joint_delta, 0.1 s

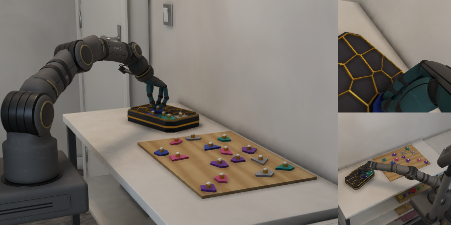R joints -52 61 -16 42 -10 49 43, 552 423 67, 0 0 -100, 99 15 0, 2, tips 13 30 104, 18 41 104, 4 48 106. Torso joints 465. Base. Camera -122 -1334 513, 37 90 -24, 92 -38 -1

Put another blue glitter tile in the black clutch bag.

R498504499510499487505498t498504499i500500500m500495497 B500500500
